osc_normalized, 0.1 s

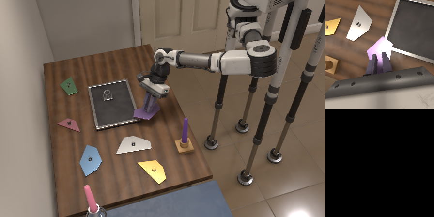R 721 9 64, 46 11 -88, 22 -98 -1, 15. Base. Camera 1179 808 1030, -38 -57 -73, -83 56 0

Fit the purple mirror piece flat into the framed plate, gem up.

[0.026, -0.037, 0.000, 0.005, -0.012, -0.226, 1.00, 0.000, 0.000, 0.000]
